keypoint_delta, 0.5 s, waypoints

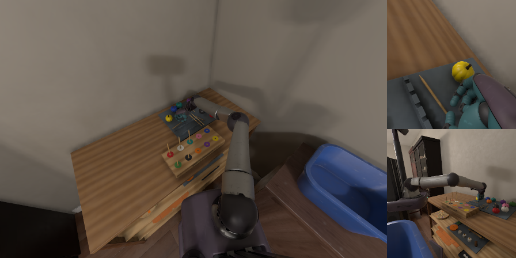R -99 738 687, -3 99 -10, -95 0 31, 2, tips 18 35 106, 18 59 108, 6 43 74, -10 40 66, -22 39 60. Base. Head -8 50. Camera 759, 0 77 64, 100 0 0

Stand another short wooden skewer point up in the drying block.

R499519499504500497496500501t500500500i500500500m500500500r500500500l500500500 B500500500
